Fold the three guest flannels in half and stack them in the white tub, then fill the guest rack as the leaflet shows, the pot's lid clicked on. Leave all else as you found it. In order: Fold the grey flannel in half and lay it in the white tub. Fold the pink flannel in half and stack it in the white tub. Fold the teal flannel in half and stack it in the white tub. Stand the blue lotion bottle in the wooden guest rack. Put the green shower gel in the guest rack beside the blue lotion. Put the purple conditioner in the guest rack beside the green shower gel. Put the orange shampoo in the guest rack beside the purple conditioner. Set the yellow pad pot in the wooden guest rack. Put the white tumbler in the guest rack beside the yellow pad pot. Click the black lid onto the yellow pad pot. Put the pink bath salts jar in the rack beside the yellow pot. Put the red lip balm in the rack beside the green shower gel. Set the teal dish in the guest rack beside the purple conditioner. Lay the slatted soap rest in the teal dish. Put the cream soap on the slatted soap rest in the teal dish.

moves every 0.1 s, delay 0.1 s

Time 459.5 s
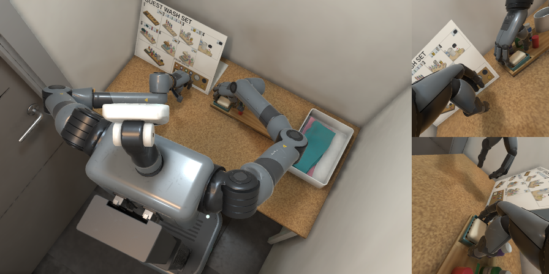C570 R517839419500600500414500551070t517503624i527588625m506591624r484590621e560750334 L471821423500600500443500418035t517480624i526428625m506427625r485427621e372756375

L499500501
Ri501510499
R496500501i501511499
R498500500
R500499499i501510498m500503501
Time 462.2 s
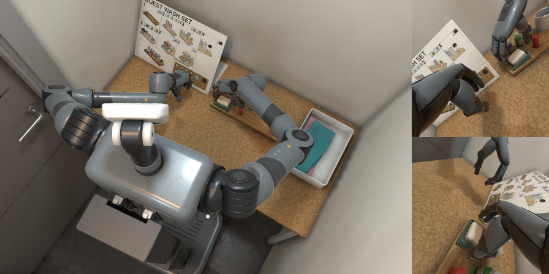C570 R516833419500600500414500551088t516494624i528598625m506599625r483599621e564747333 L471821423501600500443500418035t517480624i526428625m506427625r485427621e372756375

R496504502i500504500
R497505502
R499506501
R499506500
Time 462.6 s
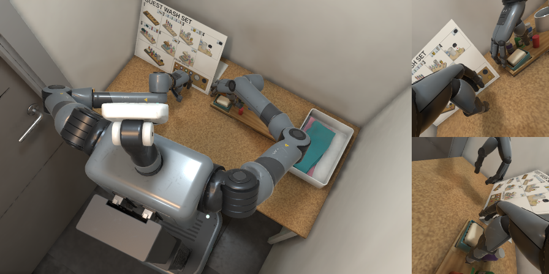C570 R515835420500600500414500551094t517491623i529602625m506602625r482602621e562748334 L471821423501600500443500418035t517480624i526428625m506427625r485427621e372756375

R500505500
R500505500
R500505500
R500506500
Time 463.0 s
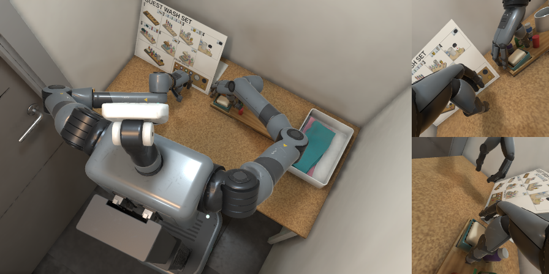C570 R515837420500600500414500551094t517491623i529602625m506602625r482602621e561749334 L471821423501600500443500418035t517480624i526428625m506427625r485427621e372756375

R500506500
R500505500
R500505500
R500506500
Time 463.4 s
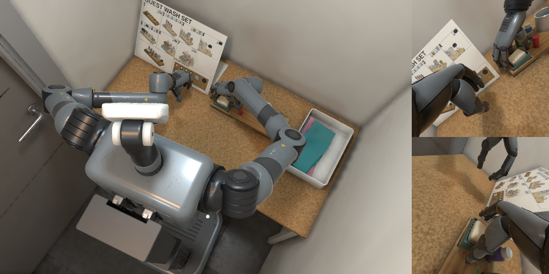C570 R515840420500600500414500551094t517491623i529602625m506602625r482602621e559751335 L471821423501600500443500418035t517480624i526428625m506427625r485427621e372756375

R500506499
R500505500
R500503500
hold
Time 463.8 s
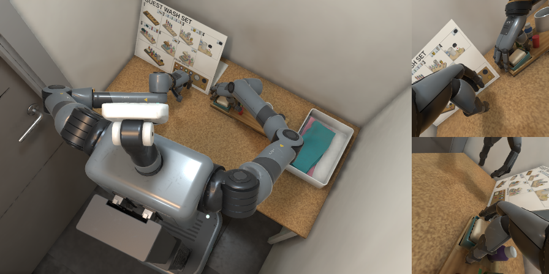C570 R515842420500600500414500551094t517491623i529602625m506602625r482602621e558752335 L471821423501600500443500418035t517480624i526428625m506427625r485427621e372756375

hold
R500500500
hold
R499500500
hold
R499500501
R499500501
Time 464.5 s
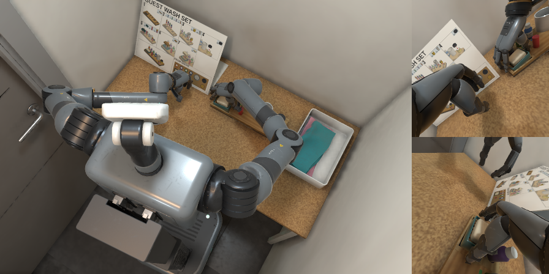C570 R515842420500600500414500551094t517491623i529602625m506602625r482602621e558752335 L471821423501600500443500418035t517480624i526428625m506427625r485427621e372756375

R498500501
hold
R498500501
hold
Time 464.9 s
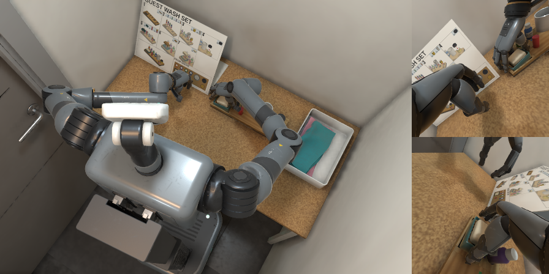C570 R514842421500600500414500551094t517491623i529602625m506602625r482602621e557752336 L471821423501600500443500418035t517480624i526428625m506427625r485427621e372756375

R498500501
R498500501
R498500501t500502501
R498500501
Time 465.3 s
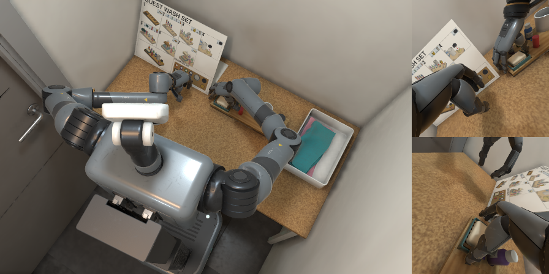C570 R514842421500600500414500551095t517490623i529602625m506602625r482602621e557752336 L471821423501600500443500418035t517480624i526428625m506427625r485427621e372756375

hold
hold
Rt501504502
R499501501t501505502
hold
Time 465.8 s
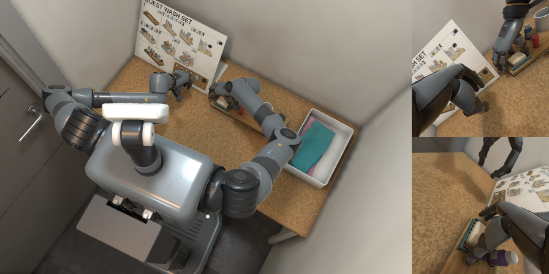C570 R513842421500600500414501551096t517490623i529602625m506602625r482602621e556752336 L471821423501600500443500418035t517480624i526428625m506427625r485427621e372756375

R500500500t500505502
Rt500506502
hold
R499500500t500506502
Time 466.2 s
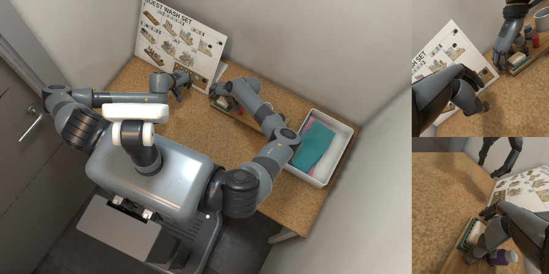C570 R514842421500600500414501551094t517491623i529602625m506602625r482602621e556752336 L471821423501600500443500418035t517480624i526428625m506427625r485427621e372756375

hold
hold
R500500499
R502500498t500506502
R503499498
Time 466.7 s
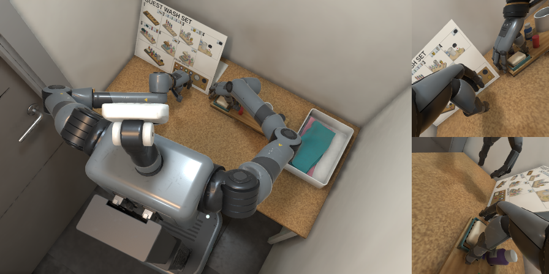C570 R514842421500600500414501551093t517492623i529602625m506602625r482602621e557752336 L471821423501600500443500418035t517480624i526428625m506427625r485427621e372756375

R503496498
R502493498
R501490499t500501500
R500489499t500497499
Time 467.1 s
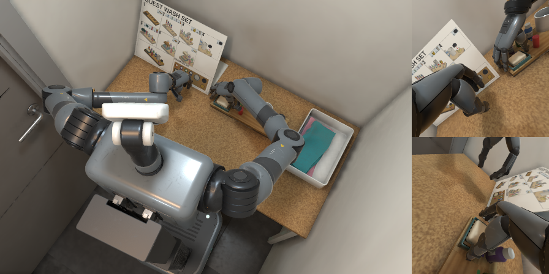C570 R515840420500600500414500551089t517496625i529602625m506602625r482602621e559752335 L471821423501600500444500417035t517480624i526428625m506427625r485427621e372756375

R500489499t500495499
R500490499
R500490500
R500490500
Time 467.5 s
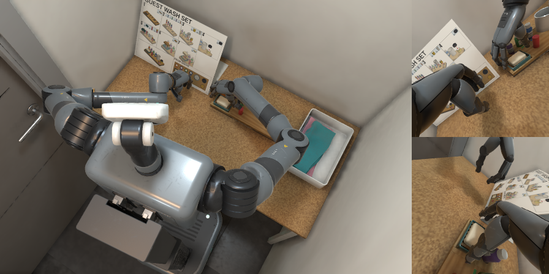C570 R515835420500600500414500551094t517492623i529602625m506602625r482602621e561750334 L471821423501600500444500417035t517480624i526428625m506427625r485427621e372756375

R499489500
R499490499
R500492499
R501495500
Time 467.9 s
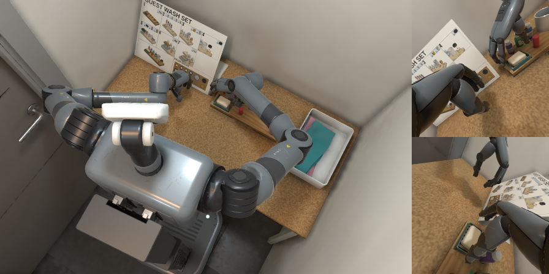C570 R515831420500600500414500551094t517492623i529602625m506602625r482602621e564747333 L471821423501600500443500418035t517480624i526428625m506427625r485427621e372756375

R500497500
hold
R500499500
hold
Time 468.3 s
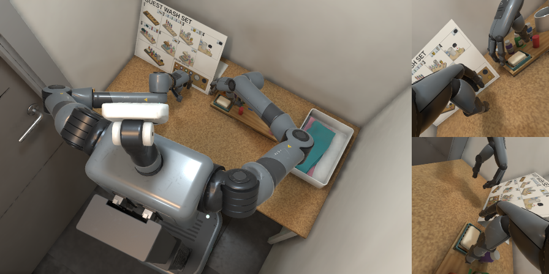C570 R515830420500600500414500551094t517492623i529602625m506602625r482602621e564747333 L471821423501600500443500418035t517480624i526428625m506427625r485427621e372756375

hold
R499496496500502500500t500497499i500503499m500504500r500504500 L499500499t500502500i500497500m500498500r500498500
R498491493500503500500t500496499i500504499m500505500r500505500 L499499499t500507500i501492500m500492500r499492500
R499486489500505500500t500496499i500504499 L498498498t500513500i501487500m500487500r499487500
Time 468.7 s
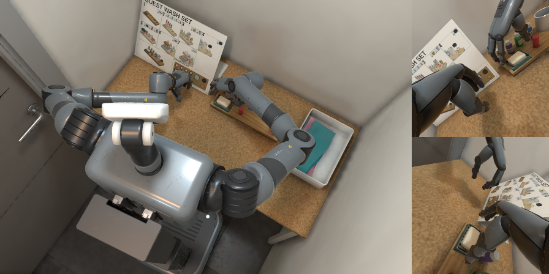C570 R514828418500600500415500553096t517490623i529604624m506605625r482605621e566746331 L471821423501600500443500418040t517482624i526425625m506424625r485425621e372756374

R498483486500506500500e517488488 L498498497t500517500i502484500m500484500r499485500
R498482484500508500500m500501500 L497499497t500518500i502483500m500483500r498483500
R498483484500510500500 L497499497t500518499i502482499m500482499r499486499
R498487484500511500500 L498498497t500516498i501485499m500484500r498483500
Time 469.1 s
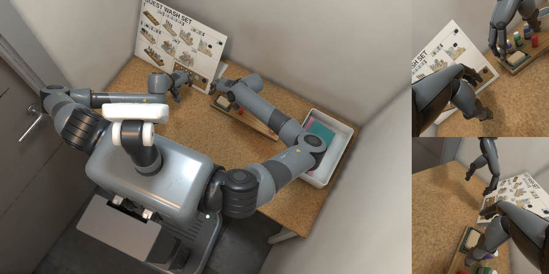C570 R514821413500600500421500561096t517487622i529604624m506607625r482607621e572742327 L470821422500600500443500418077t517500624i528406625m506406625r483407621e371755374

R499491485500512500500 L498499498
R500493486500513500500 L498499498i500496499m500495500
R501496486500514500500
R501497486500514500500 L499499498
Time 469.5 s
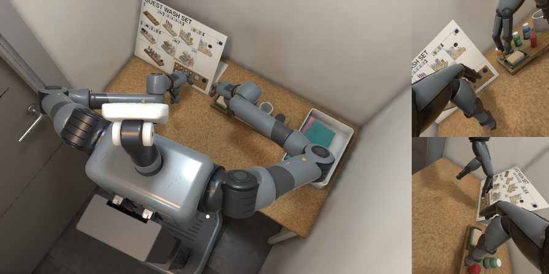C570 R513817406500600500436500577096t517487622i529604624m506607625r482607621e577744316 L469820421501600500443500418096t517513622i529394624m506393625r482393621e370755373

R501497487500514500500 L498499498
R501497487500514500500
R501497486500515500500 L499499499
R501497486500515500500 L499499498
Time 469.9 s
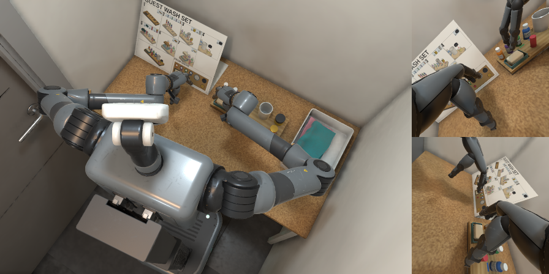C570 R514816400500600500452500588096t517487622i529604624m506607625r482607621e577748309 L468820420501600500443500418096t517513622i529394623m506393625r482393621e369755373

R501498487500514500500 L498499498
R501497487500514500500 L498499498
R501497486500515500500
R501497487500515500500 L499499499
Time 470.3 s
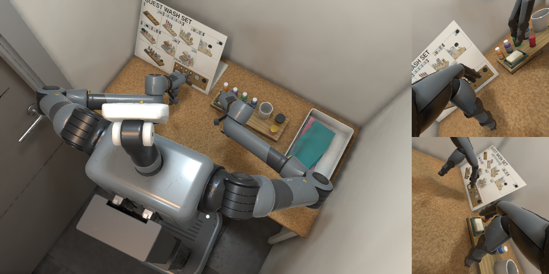C570 R514815395500600500472500596096t517487622i529604624m506607625r482607621e576754301 L468819419501600500443500418096t517513622i529394623m506393625r482393621e369754373

R500498487500514500500e496508488 L498499498
R501497486500514500500 L498499498
R501497486499514499500 L499499498
R501497487499514499500 L499499498
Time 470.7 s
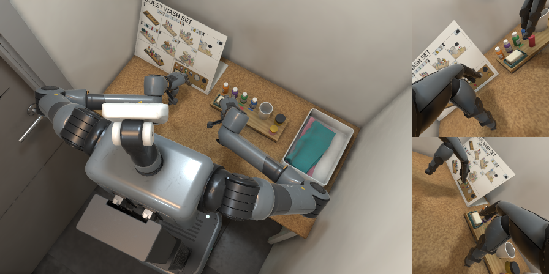C570 R515813388500600500497500600096t517487622i529604624m506607625r482607621e574759294 L467819419501600500443500418096t517513622i529394623m506393625r482393621e368754372

R501498487500513500500 L499499499
R500498488500512500500 L499499499
R500498490500510499500 L499499499
R501498493500507499500
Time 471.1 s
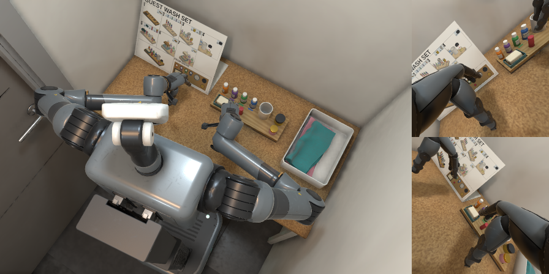C570 R515812383500600500515500599096t517487622i529604624m506607625r482607621e571762290 L467818418501600500443500418096t517513622i529394623m506393625r482393621e367753372

R501499495500505500500 L499500500
hold
R500500499
hold
